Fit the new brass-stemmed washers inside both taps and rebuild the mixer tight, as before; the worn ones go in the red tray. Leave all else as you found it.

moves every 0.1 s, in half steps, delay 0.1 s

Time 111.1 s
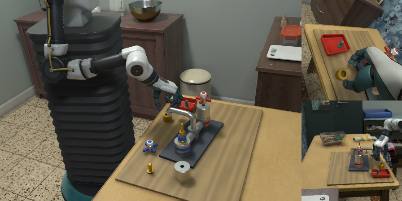C530 R506654500500600500597500525045t515517625i524576625m506577625r490540566l478539559e406610511

R501536502
R499526502
R499518502
hold
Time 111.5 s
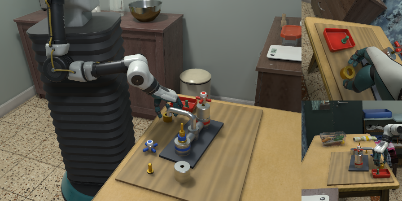C530 R506662500500600500597500525045t515517625i524576625m506577625r490540566l478539559e407611513

R501502502
hold
hold
hold
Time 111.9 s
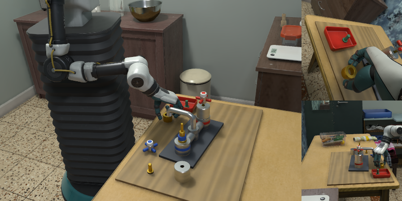C530 R506663500500600500597500525045t515517625i524576625m506577625r490540566l478539559e407611514

Rt500506500i500495500m500495500
hold
Ri500495500m500495500
Rt500505500i500495500m500495500
Rt500505500i500495500m500495500
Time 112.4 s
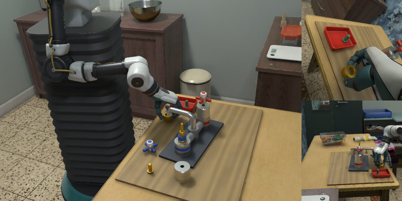C530 R506663500500600500597500525034t515522625i524571625m506572625r490540566l478539559e407611514

Rt500500499i500501500m500495500
Rt500505499i500498500m500498499
Rt501511497i499495499m500497498r500500498l501501498
Rt501513498m500497498r500500497
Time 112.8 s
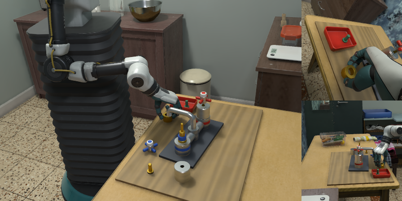C530 R506663500500600500597500525032t515523624i524570626m506569626r490540566l478539559e407611514

Rt500510498i499496499l501500497
R499490502t500510498i499495499m500495499r500500497l501500498
R499478502r500500497l500500498
R502458501t501510498r500500497l500500498
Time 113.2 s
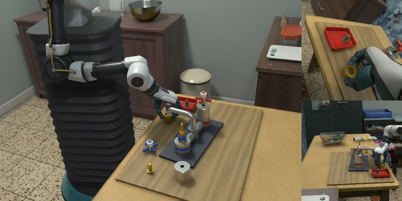C530 R506662500500600500597500525031t515524624i524570626m506570625r490540562l479540556e407611514

R502438501500498500500r500500497l500500498
R501414502500496500500
R499396502500494500500t501512497i500493498m500494498r500501497l500501498
R504394487500494500500t501514497l500501498
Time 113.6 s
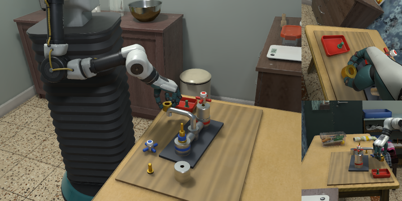C530 R506648500500600500596500527031t515524624i523570626m506569626r490540559l479540554e406610510

R510404459500492500500i499492498m500493497
R514426429500492500500r500501499l500501499
R518452407502492501500l500501499
R522472396502494501500m500494498r500501499
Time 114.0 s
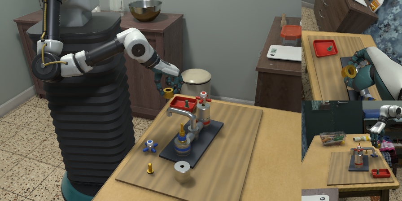C530 R508631490500600500595500532030t515524624i524570625m506569625r490541557l478541552e407600489

R521482392500494500500
R522486390500494500500
R521488392500494500500
R521490398498494499500
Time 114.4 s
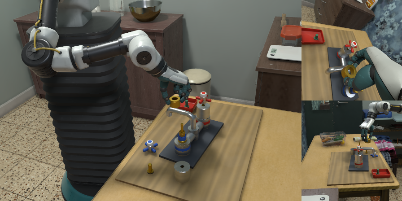C530 R512628466500600501593500536030t515524624i524570625m506569625r490542556l478542551e411583469

R518498407498492499500
R513510433500492500500
R506524464500494500500
R501532490498494499500
